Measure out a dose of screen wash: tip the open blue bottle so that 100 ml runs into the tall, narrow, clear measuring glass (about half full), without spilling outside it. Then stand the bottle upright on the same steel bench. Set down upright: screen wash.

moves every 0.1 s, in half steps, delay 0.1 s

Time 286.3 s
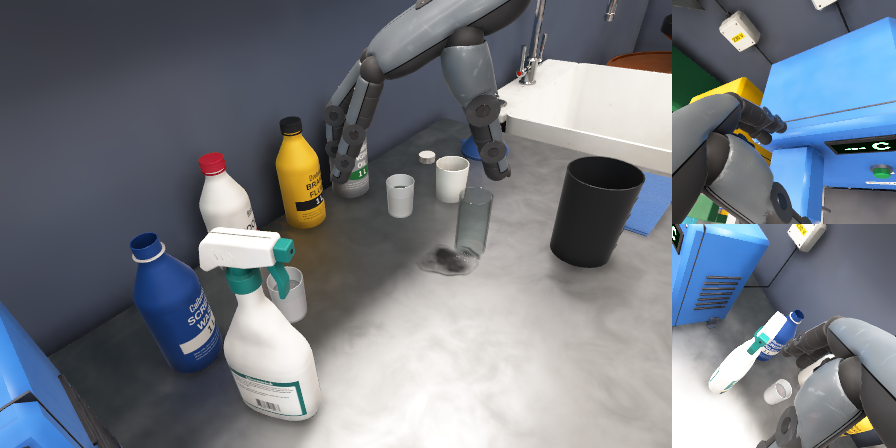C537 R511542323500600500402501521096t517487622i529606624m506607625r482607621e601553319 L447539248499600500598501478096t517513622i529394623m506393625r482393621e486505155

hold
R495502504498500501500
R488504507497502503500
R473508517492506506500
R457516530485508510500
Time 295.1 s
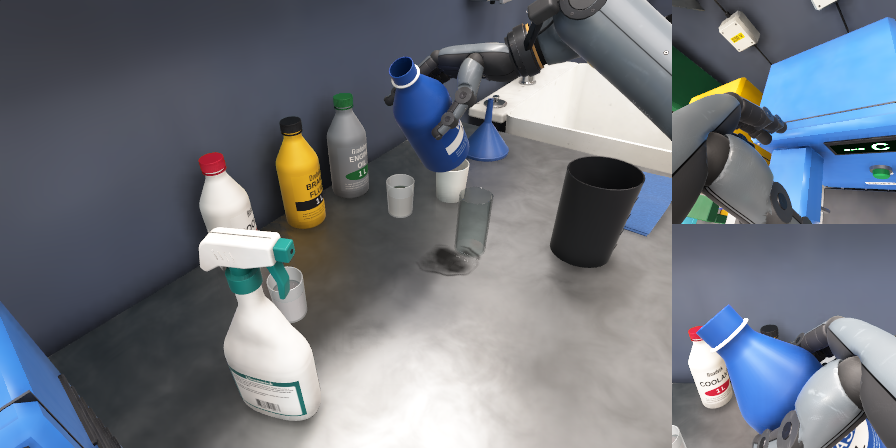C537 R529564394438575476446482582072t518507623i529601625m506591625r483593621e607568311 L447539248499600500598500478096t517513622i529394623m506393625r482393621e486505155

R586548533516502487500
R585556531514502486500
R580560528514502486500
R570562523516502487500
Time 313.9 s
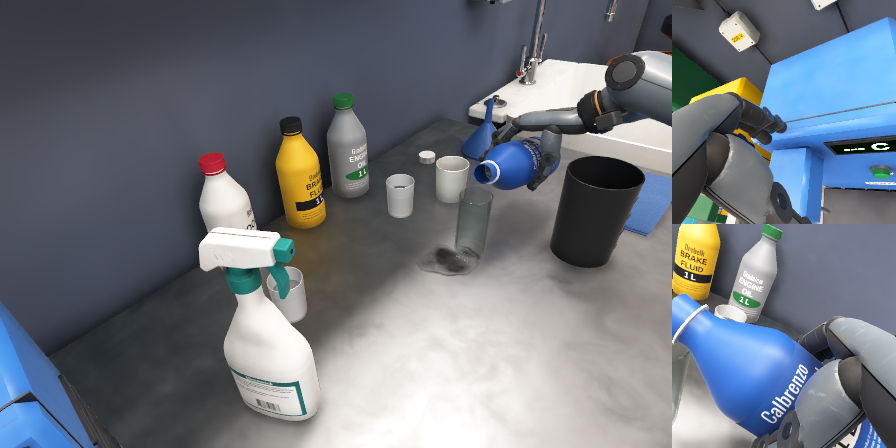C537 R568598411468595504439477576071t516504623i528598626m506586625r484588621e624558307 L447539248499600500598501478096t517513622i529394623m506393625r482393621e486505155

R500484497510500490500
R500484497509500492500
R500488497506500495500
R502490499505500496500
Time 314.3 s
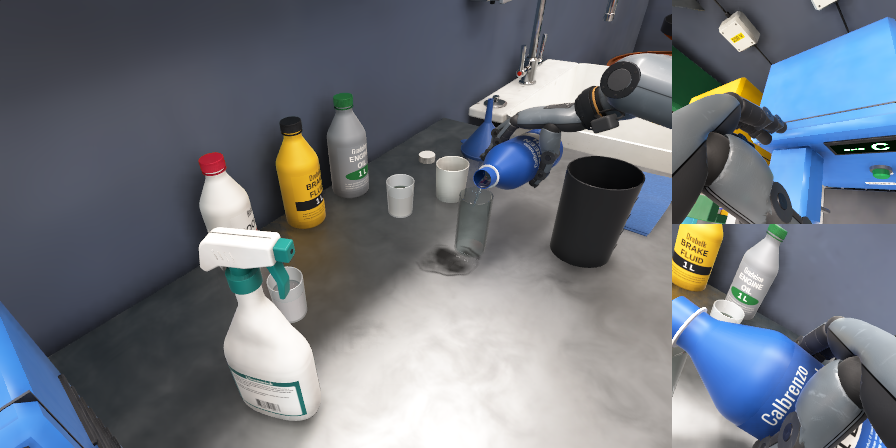C537 R568596411474596510438476574071t516503623i528597626m506585625r484587621e626557306 L447539248499600500598501478096t517513622i529394623m506393625r482393621e486505155

hold
hold
R500494497
hold
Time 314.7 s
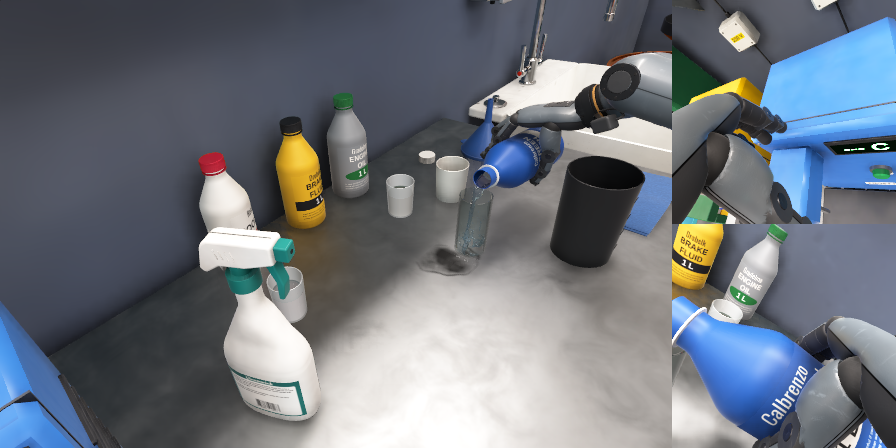C537 R568596411476596511437476574071t516503623i528597626m506585625r484587621e627557306 L447539248499600500598501478096t517513622i529394623m506393625r482393621e486505155

hold
hold
hold
hold
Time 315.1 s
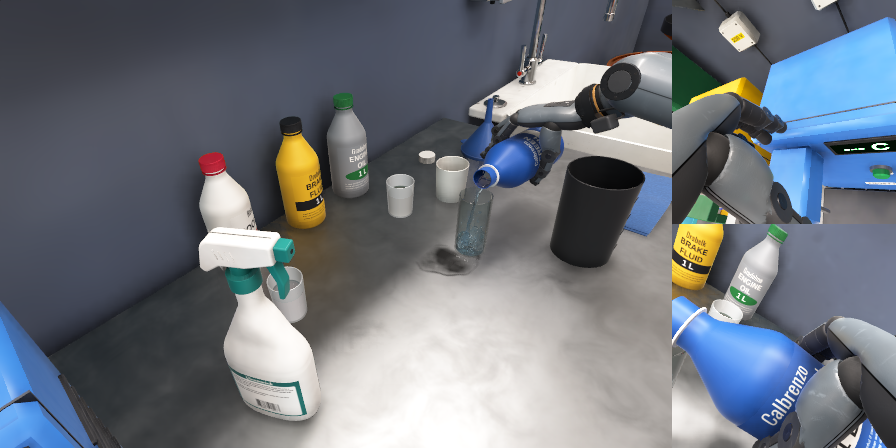C537 R568596411476596511437476574071t516503623i528597626m506585625r484587621e627557306 L447539248499600500598501478096t517513622i529394623m506393625r482393621e486505155

hold
hold
hold
hold
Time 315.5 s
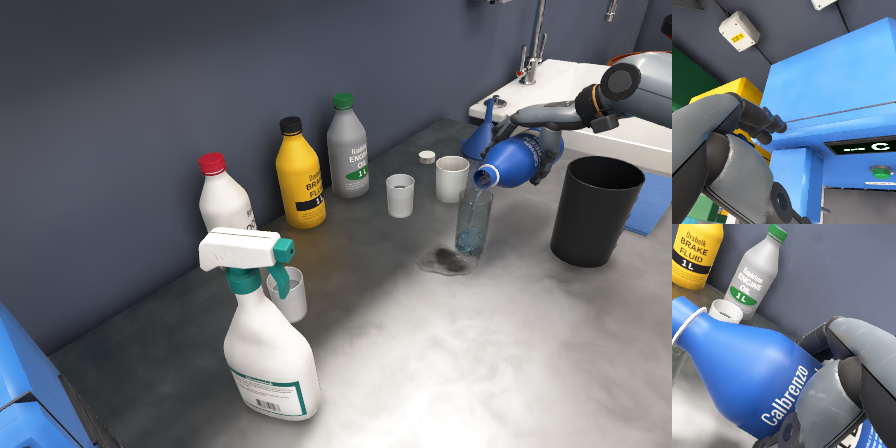C537 R568596411476596511437476574071t516503623i528597626m506585625r484587621e627557306 L447539248499600500598501478096t517513622i529394623m506393625r482393621e486505155

hold
hold
hold
hold
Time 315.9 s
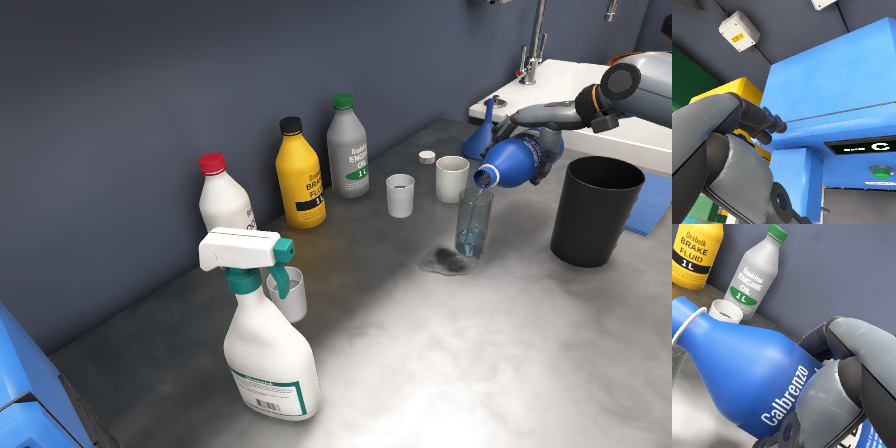C537 R568596411476596511437476574071t516503623i528597626m506585625r484587621e627557306 L447539248499600500598501478096t517513622i529394623m506393625r482393621e486505155

hold
hold
hold
hold
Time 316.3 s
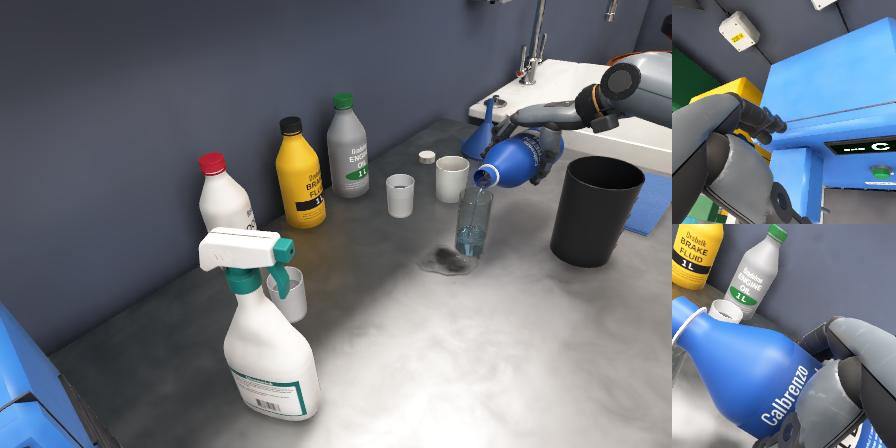C537 R568596411476596511437476574071t516503623i528597626m506585625r484587621e627557306 L447539248499600500598501478096t517513622i529394623m506393625r482393621e486505155

hold
hold
hold
hold
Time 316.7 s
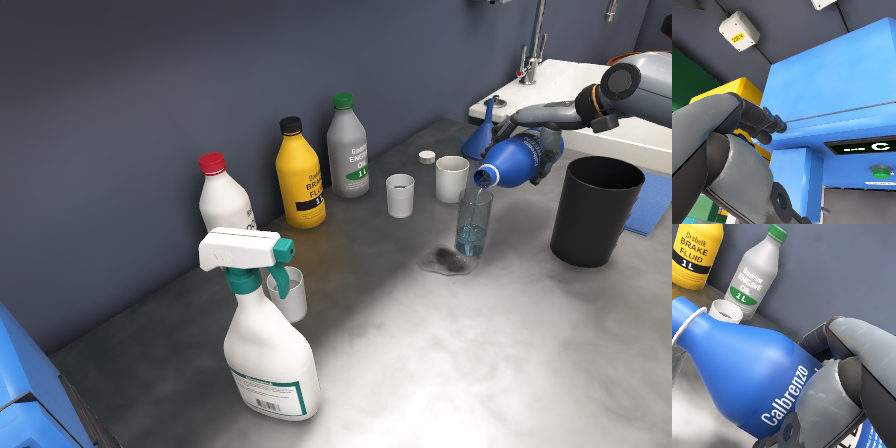C537 R568596411476596511437476574071t516503623i528597626m506585625r484587621e627557306 L447539248499600500598501478096t517513622i529394623m506393625r482393621e486505155

hold
hold
hold
hold
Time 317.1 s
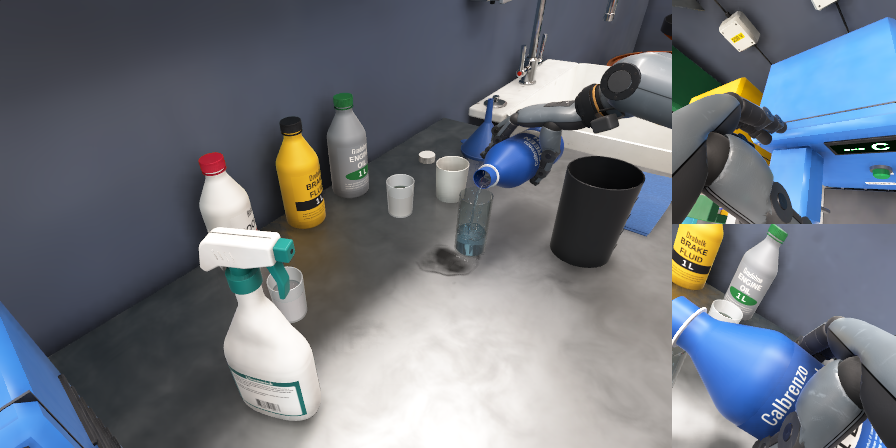C537 R568596411476596511437476574071t516503623i528597626m506585625r484587621e627557306 L447539248499600500598501478096t517513622i529394623m506393625r482393621e486505155

hold
hold
hold
hold
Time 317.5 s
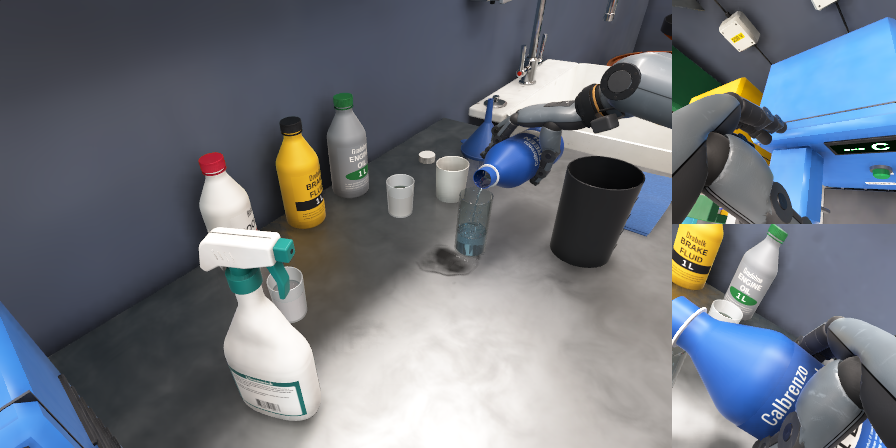C537 R568596411476596511437476574071t516503623i528597626m506585625r484587621e627557306 L447539248499600500598501478096t517513622i529394623m506393625r482393621e486505155

hold
hold
hold
hold
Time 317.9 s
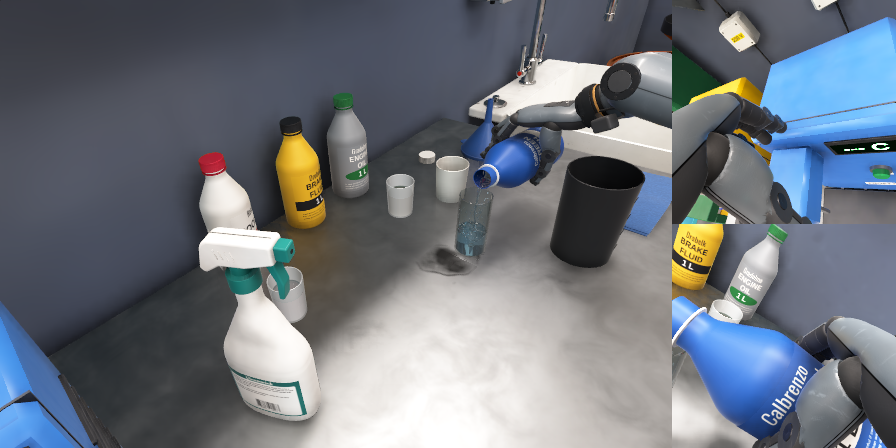C537 R568596411476596511437476574071t516503623i528597626m506585625r484587621e627557306 L447539248499600500598501478096t517513622i529394623m506393625r482393621e486505155

hold
R499494498502500496500
R499490498505500493500
R500488497505500493500
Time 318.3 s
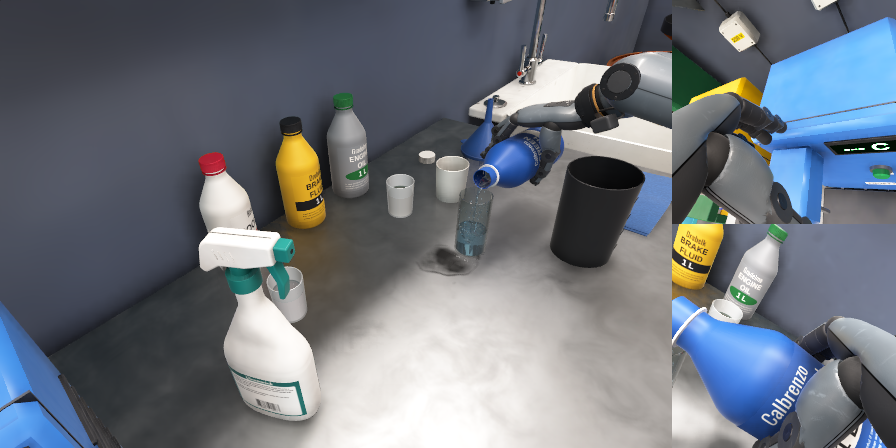C537 R568596411477597512437476574071t516503623i528597626m506585625r484587621e627557306 L447539248499600500598501478096t517513622i529394623m506393625r482393621e486505155

R500490497505500496500
R500492497503500497500
hold
hold
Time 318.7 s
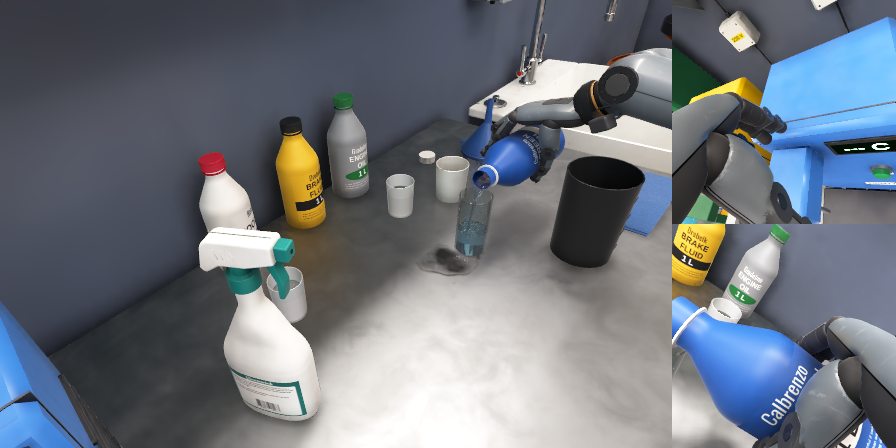C537 R568595411480597514436476573071t516503623i528597626m506585625r484587621e628556305 L447539248499600500598501478096t517513622i529394623m506393625r482393621e486505155

hold
R500504500494500508500
R502512499487500516500
R502516499484500518500
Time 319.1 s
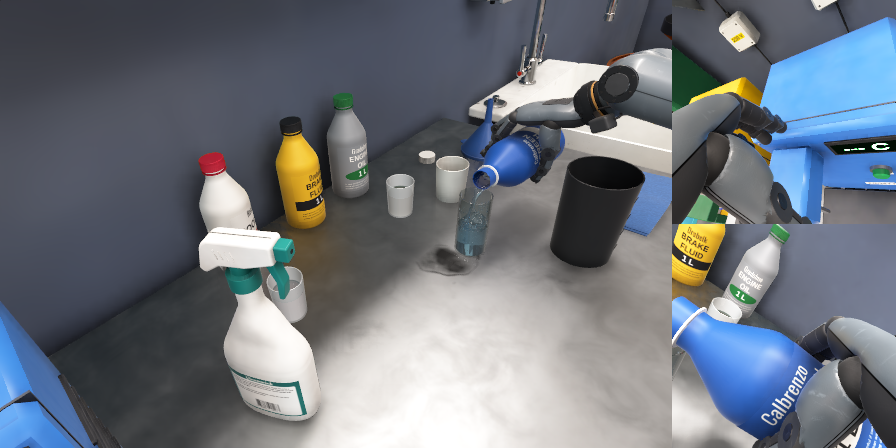C537 R568596411476596511437476574071t516503623i528597626m506585625r484587621e626557306 L447539248499600500598501478096t517513622i529394623m506393625r482393621e486505155

R503516500481500521500
R503512500479500522500
R502508499481500521500
R500504497484500515500
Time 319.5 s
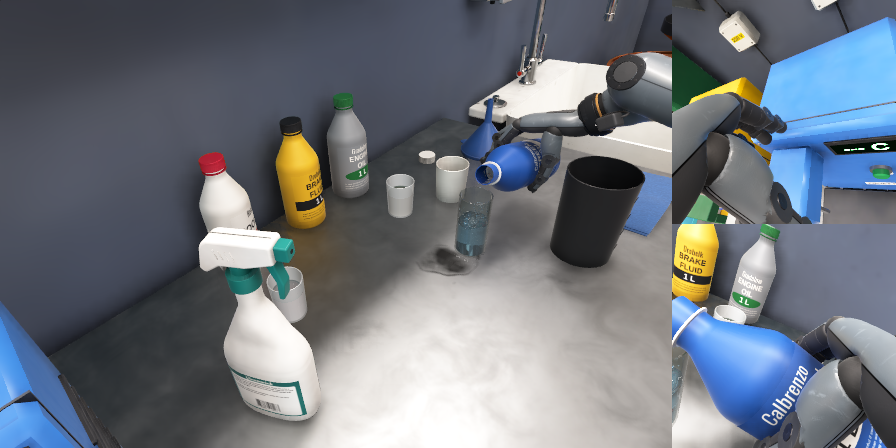C537 R568600411461592497441477577071t516503623i528597626m506585625r484587621e620560308 L447539248499600500598501478096t517513622i529394623m506393625r482393621e486505155

R500500497490500510500
hold
R500496497498500501500
hold
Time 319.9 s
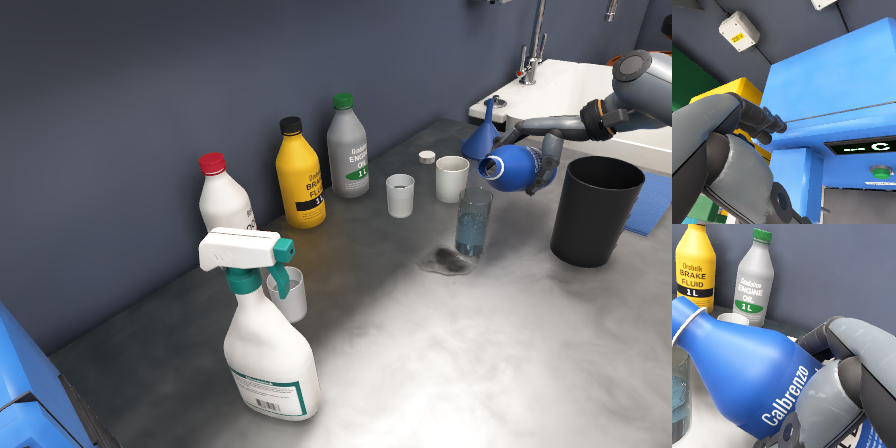C537 R567601410454588491442478579071t516503623i528597626m506586625r484587621e618560310 L447539248499600500598501478096t517513622i529394623m506393625r482393621e486505155

hold
hold
hold
R502496499
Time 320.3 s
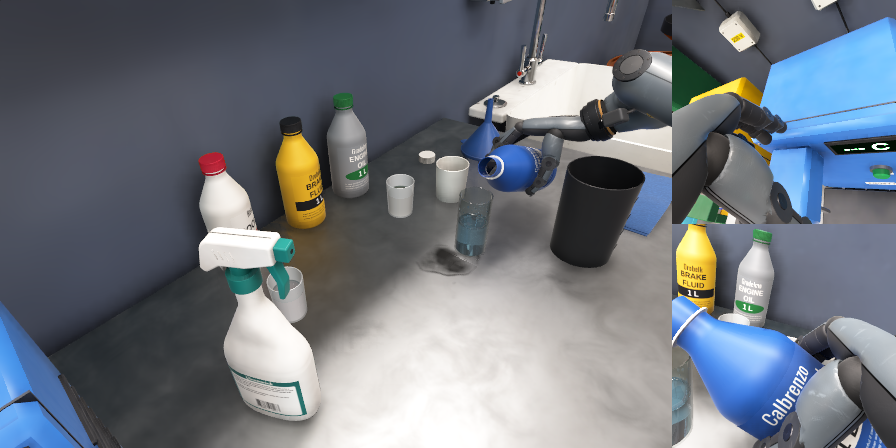C537 R567601410454588490442478579071t516503623i528596626m506586625r484587621e618560310 L447539248499600500598501479096t517513622i529394623m506393625r482393621e486505155

hold
hold
hold
R495486497500500500500
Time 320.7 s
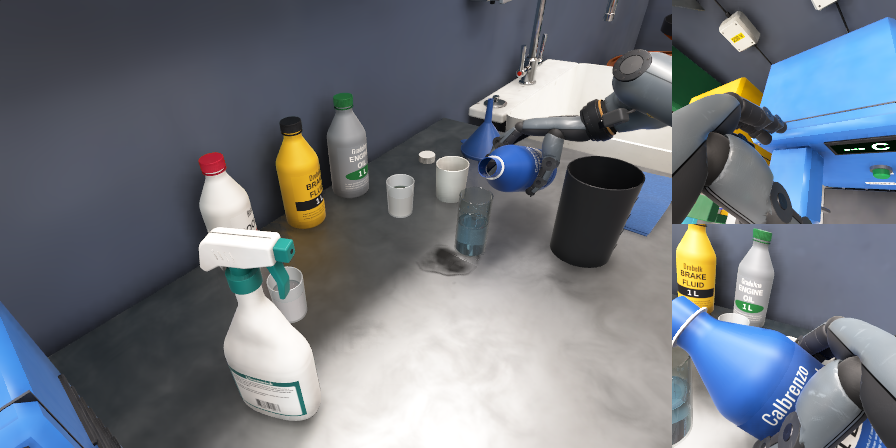C537 R567601410454588490442478579071t516503623i528596626m506586625r484587621e618560310 L447539248499600500598501478096t517513622i529394623m506393625r482393621e486505155

R488474494498502504500
R480454488493502511500
R472436482489502514500e513488497
R467422472487504519500e525488490
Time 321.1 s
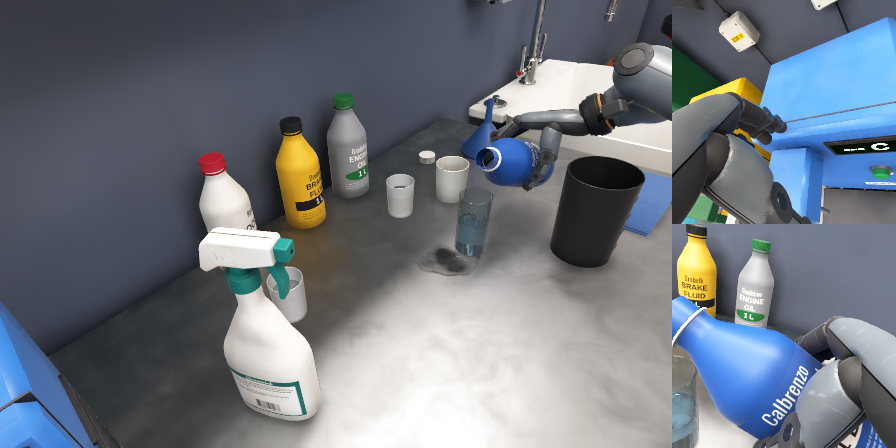C537 R564594409449585487445478580071t516503623i528596626m506586625r484587621e620559309 L447539248499600500598501478096t517513622i529394623m506393625r482393621e486505155

R467416460486504521500e532494482
R470418450485504523500e534502475
R472422443483504524500e536506471
R474432433482506525500e538514464
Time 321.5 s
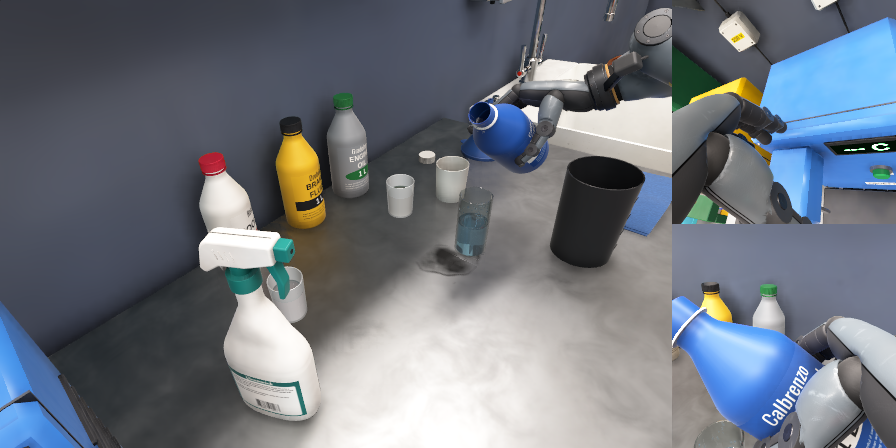C537 R556576399435574480451479585071t515503623i528596626m506586625r484587621e627559304 L447539248499600500598501478096t517513622i529394623m506393625r482393621e486505155

R475442428482506525500e536520458 L500498497
R475456425480504526500e533522455
R475470422482504528500e529528450
R475488422482504528500e526536443
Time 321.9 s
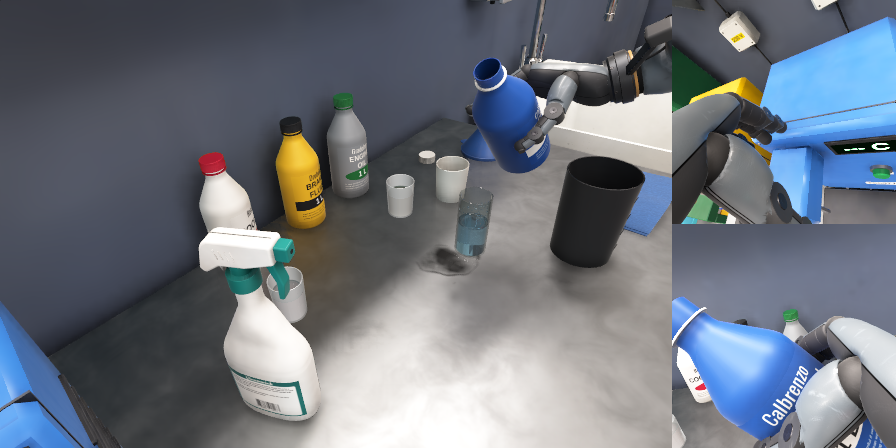C537 R550565384421556474459483590071t515504623i528596626m506586625r484587621e635564294 L447539248499600500598500478096t517513622i529394623m506393625r482393621e486505155

R475504422480504526500
R473524426479504528500
R474540433480504526500
R475554441480506526500
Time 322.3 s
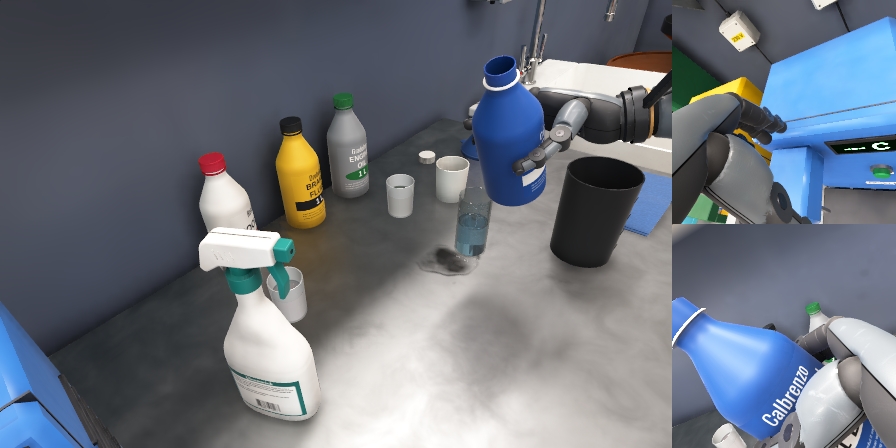C537 R544567367411534471466489593071t515504623i528596626m506586625r484587621e638574280 L447539248499600500598501478096t517513622i529394623m506393625r482393621e486505155

R474566446480506526500
R475574453482504525500
R478578461483504524500
R482578471487504519500t505533497i499486501e462544453
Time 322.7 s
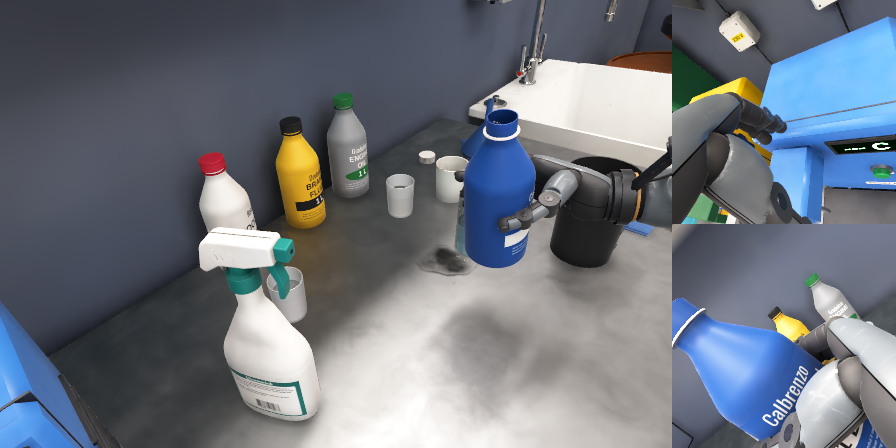C537 R538581356405511472471496596071t515504623i528596626m506586625r484587621e631587266 L447539248499600500598501478096t517513622i529394623m506393625r482393621e486505155

R485570479490502513500e466532468
R490558485495500507500e474522480
R492548491497500503500e489508493
R496534495e500498503
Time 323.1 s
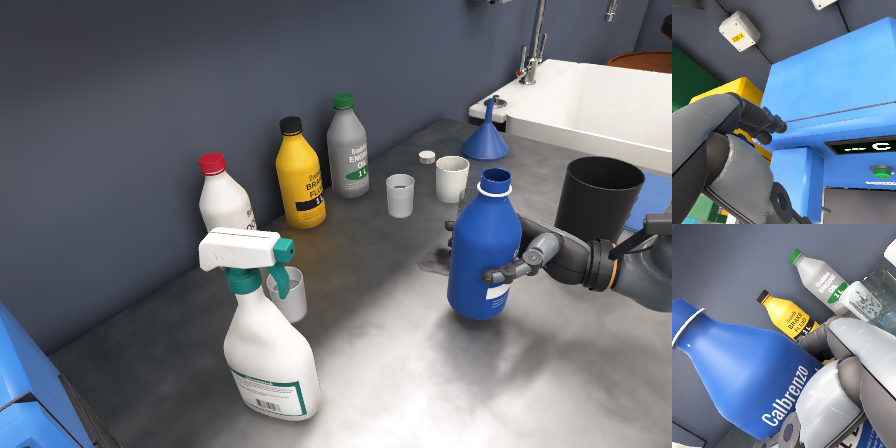C537 R535595352404500473473500596071t515504623i528597626m506586625r484587621e625592261 L447539248499600500598501478096t517513622i529394623m506393625r482393621e486505155

R499524496e504496505
R500514497e503498503
R502506499e500500503
Re500500503
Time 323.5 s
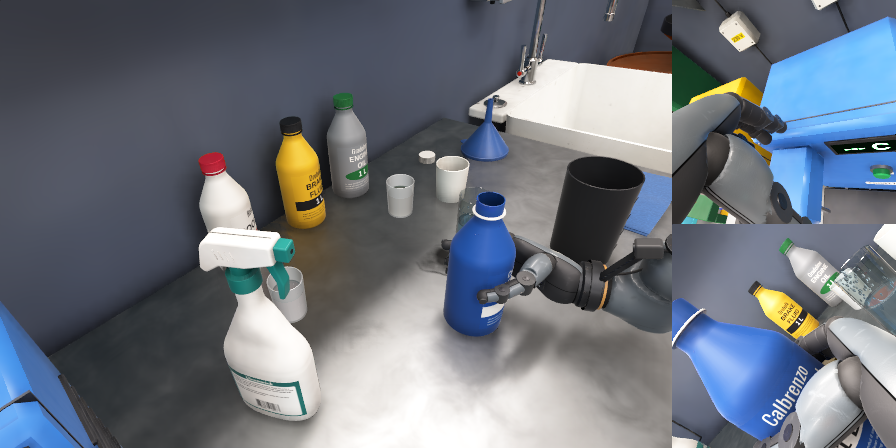C537 R535600352404500474474500596071t516504623i528597626m506586625r484587621e625592261 L447539248499600500598501478096t517513622i529394623m506393625r482393621e486505155

R502502499
hold
hold
Rt502525499i499489502m500493499r500498500
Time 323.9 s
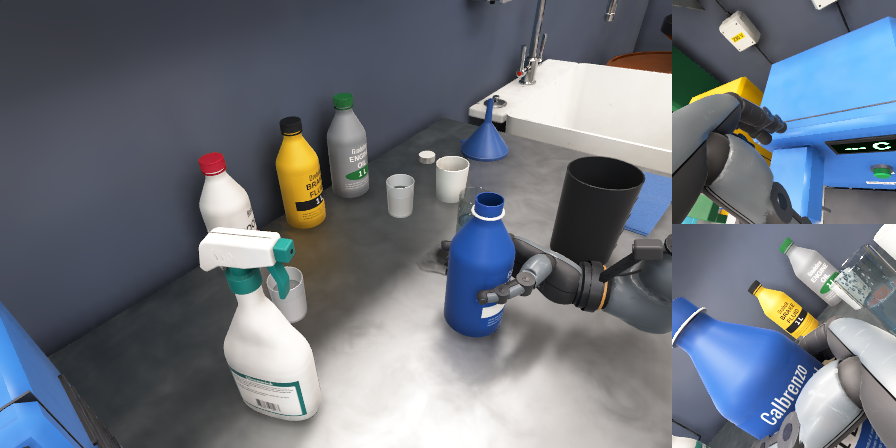C537 R535600352404500473473500596071t516504623i528597626m506585625r484587621e625592261 L447539248499600500598501479096t517513622i529394623m506393625r482393621e486505155

R503500500t501508501i500497501m500498500r500499500
R504500502t500499500i500501500m500501500r500501500
R505500503t500499500i500502500m500501500r500501500
Rt499500500i500502499m500502500r500502500
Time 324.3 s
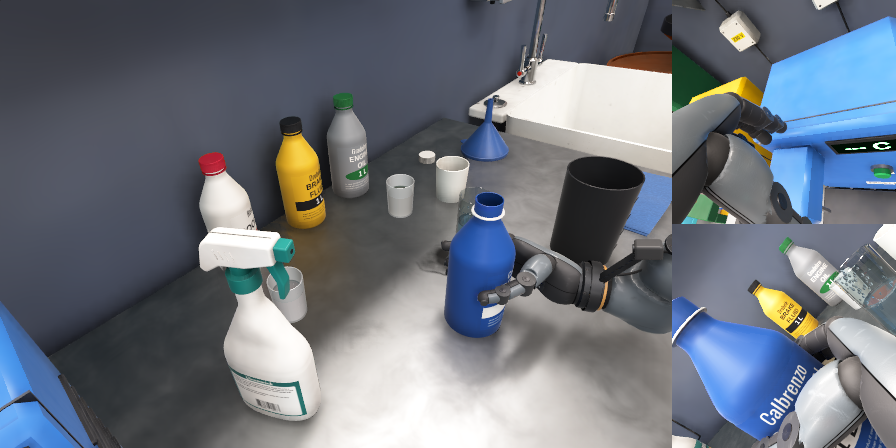C537 R535600352404500473473500596075t517500623i528598626m506587625r484588621e625592261 L447539248499600500598501478096t517513622i529394623m506393625r482393621e486505155

R504500502t500499500i500502499m500502500r500503500
R504500502t500495500i500503499m500507500r499507500
Rt501491500i501507498m500516500r499515500
R503500500t501487498i501509497m500517499r499515500
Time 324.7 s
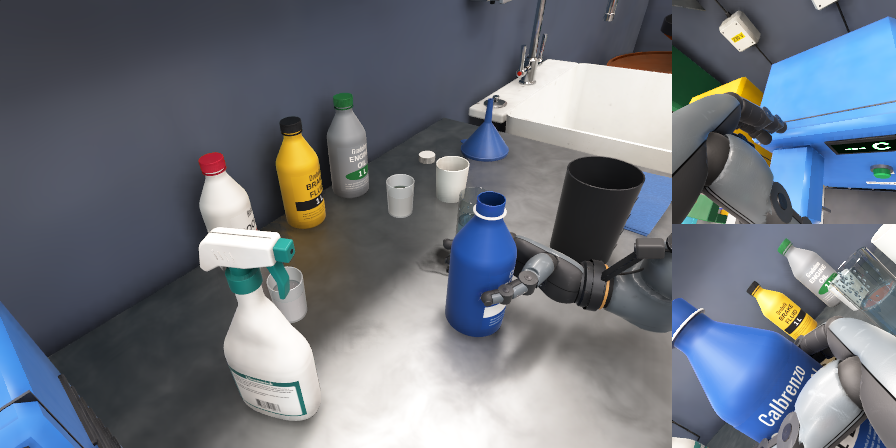C537 R536601352404500474474501596083t516496623i528598626m506592625r483594621e625592261 L447539248499600500598501478096t517513622i529394623m506393625r482393621e486505155

Rt500492498r499510500
R501498502t500497499i500503499
R501498502
R503500500
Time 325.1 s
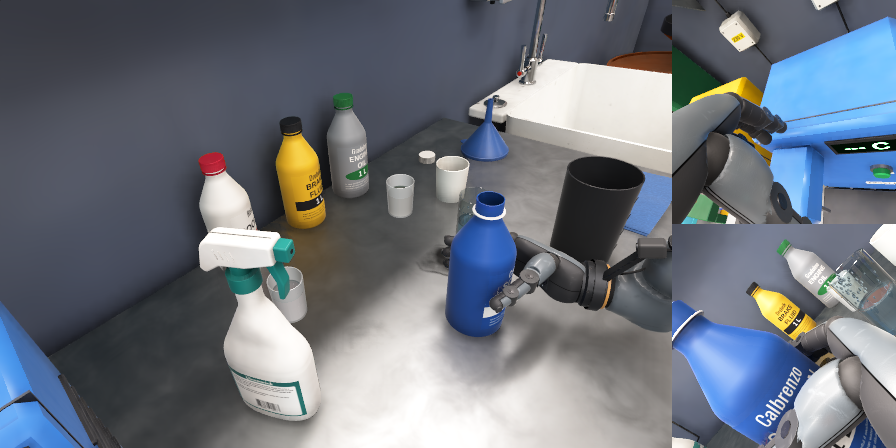C537 R536601353404500474474500596096t517486621i529605624m506607624r482607621e625592262 L447539248499600500598501478096t517513622i529394623m506393625r482393621e486505155

R506500501
R514496504
R526490507
R549478506
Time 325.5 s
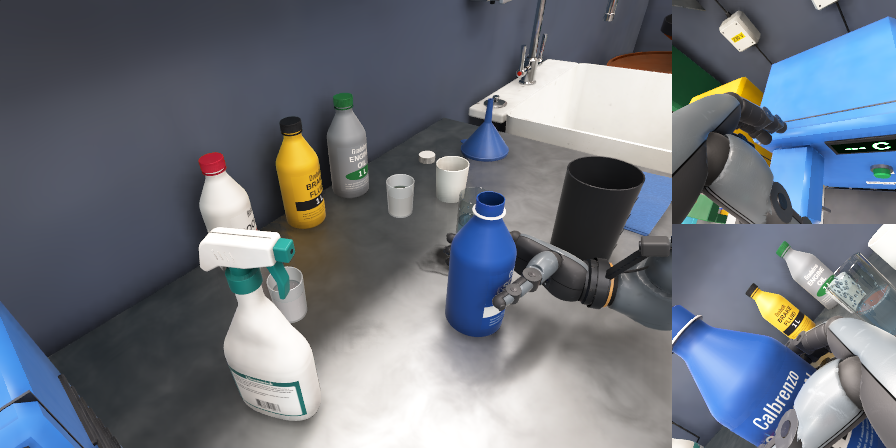C537 R538600353404500473473500596096t517487622i529606623m506607624r482607621e626592261 L447539248499600500598501478096t517513622i529394623m506393625r482393621e486505155

R568464504
R573452495
R570446487e539472478
R561446484e535472477
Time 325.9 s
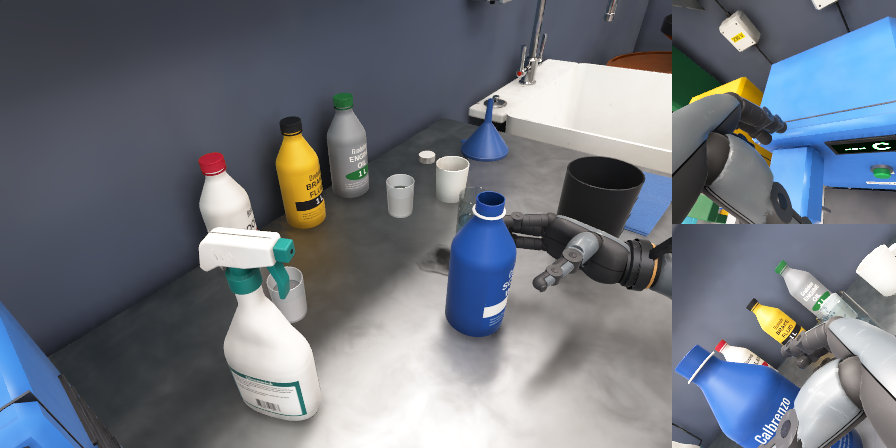C537 R553592353403501474474500597096t517487622i529606623m506607624r482607621e634586257 L447539248499600500598501478096t517513622i529394623m506393625r482393621e486505155

R549452484e526478479
R533466486e517486483
R519480492e510492490
R507490496e505496496
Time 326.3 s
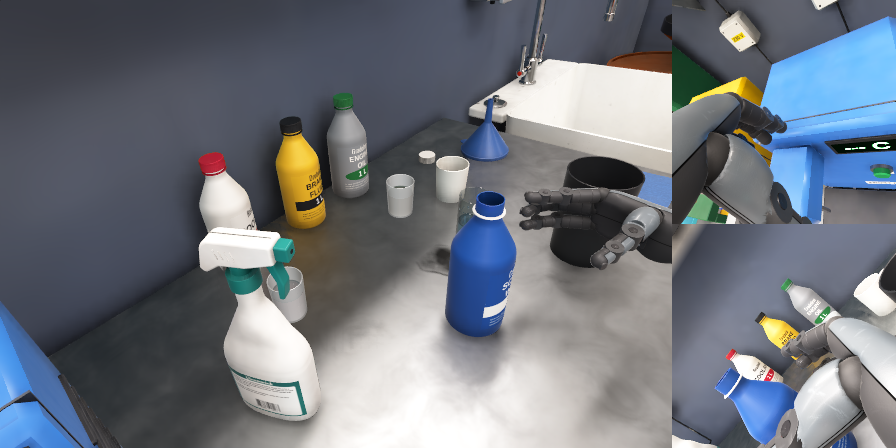C537 R562583350404501474474500596096t517487622i529606623m506607624r482607621e638583253 L447539248499600500598501478096t517513622i529394623m506393625r482393621e486505155

R502498499
hold
hold
hold
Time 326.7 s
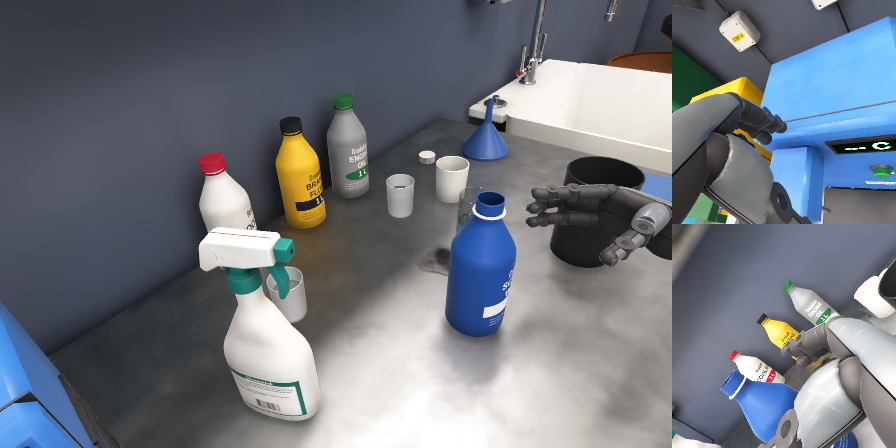C537 R563582350404501474474500596096t517487622i529606623m506607624r482607621e639583253 L447539248499600500598501478096t517513622i529394623m506393625r482393621e486505155

hold
hold
R501502502
hold
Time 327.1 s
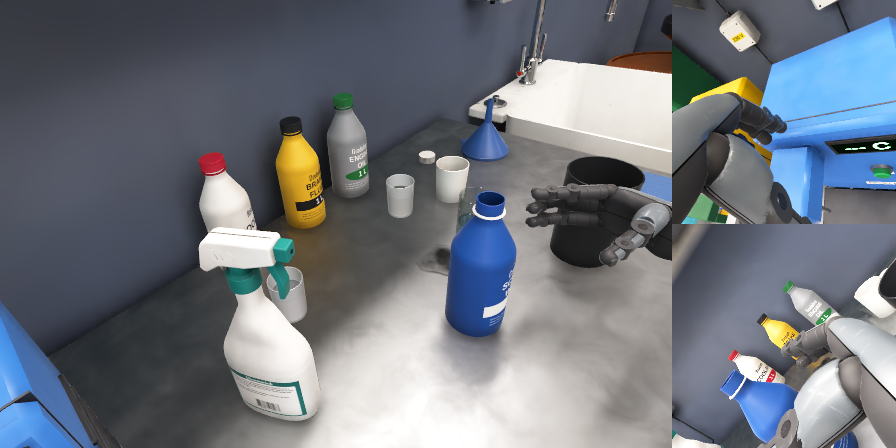C537 R563582350404501473474500596096t517487622i529606623m506607624r482607621e638583253 L447539248499600500598501479096t517513622i529394623m506393625r482393621e486505155

hold
hold
hold
hold
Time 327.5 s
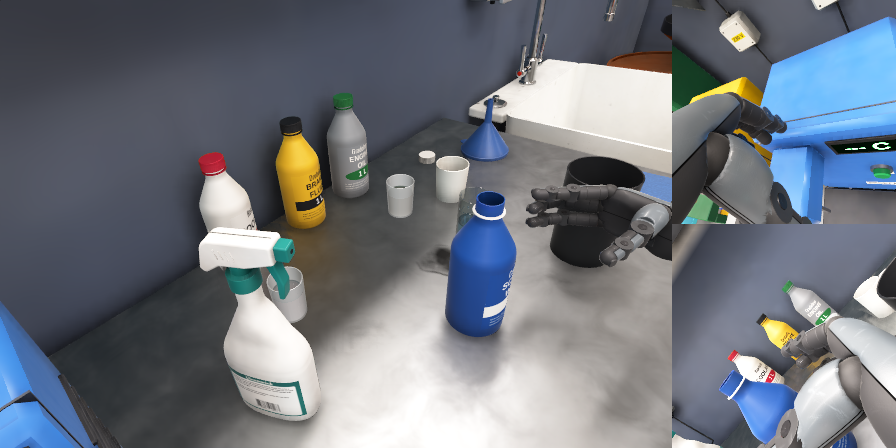C537 R563582350404501474474500596096t517487622i529606623m506607624r482607621e638583253 L447539248499600500598501478096t517513622i529394623m506393625r482393621e486505155

hold
hold
hold
hold
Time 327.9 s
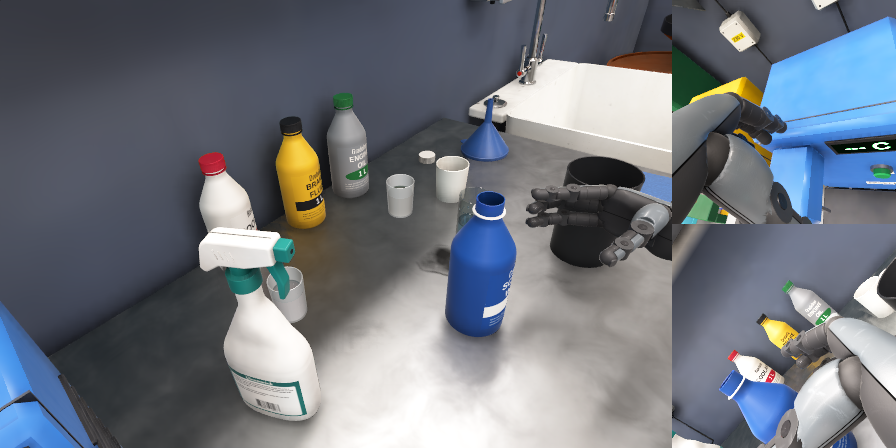C537 R563582350404501474474500596096t517487622i529606623m506607624r482607621e638583253 L447539248499600500598501478096t517513622i529394623m506393625r482393621e486505155

hold
hold
hold
hold
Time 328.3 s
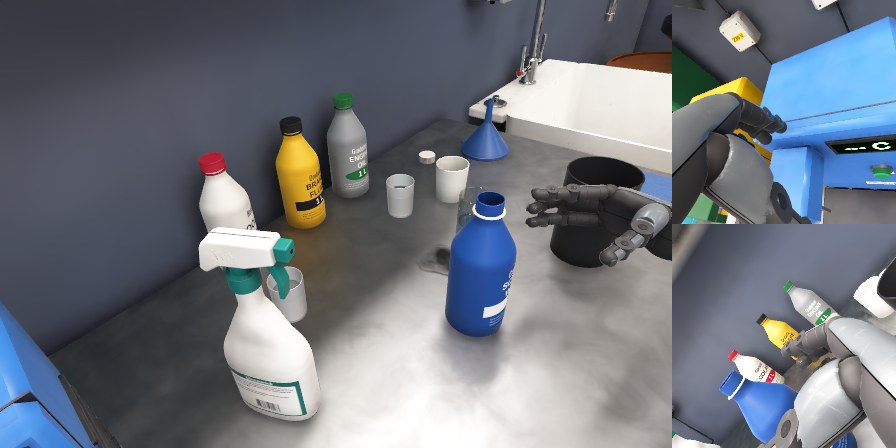C537 R563582350404501474474500596096t517487622i529606623m506607624r482607621e638583253 L447539248499600500598501478096t517513622i529394623m506393625r482393621e486505155

hold
hold
hold
hold
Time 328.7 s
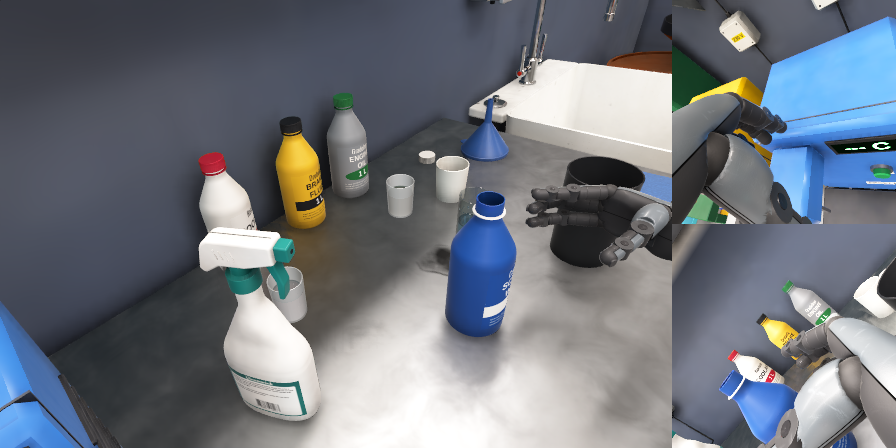C537 R563582350404501474474500596096t517487622i529606623m506607624r482607621e638583253 L447539248499600500598501478096t517513622i529394623m506393625r482393621e486505155

hold
hold
hold
hold
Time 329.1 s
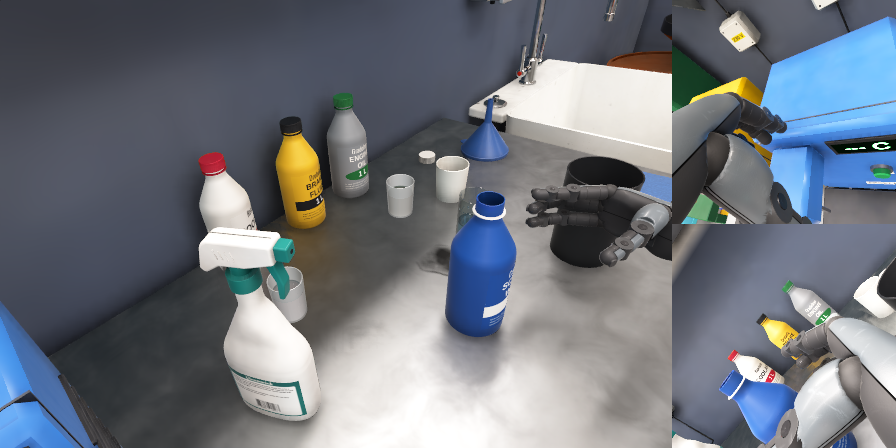C537 R563582350404501474474500596096t517487622i529606623m506607624r482607621e638583253 L447539248499600500598501478096t517513622i529394623m506393625r482393621e486505155

hold
hold
hold
hold
